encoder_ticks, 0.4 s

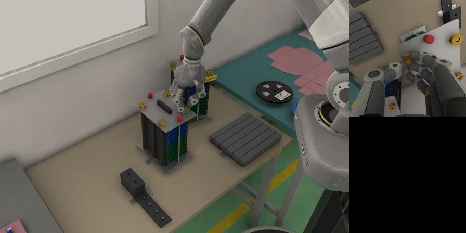R joints 36 40 2 111 -3 30 -69, 493 -282 1026, 7 3 -100, 92 37 8, 5, tips 0 -14 174, 30 13 178, 0 14 178, -30 7 174. Torso joints 973. Base. Camera 418 706 1826, 9 -75 -66, -99 -13 1
2463,2508,2069,3310,2019,2394,1258,5,0,-14,174,30,13,178,0,14,178,-30,7,174,973,0,0,2048

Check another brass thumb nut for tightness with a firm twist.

2398,2498,1999,3333,2104,2368,1463,0,0,0,168,30,3,174,0,4,174,-30,7,174,973,0,0,2048
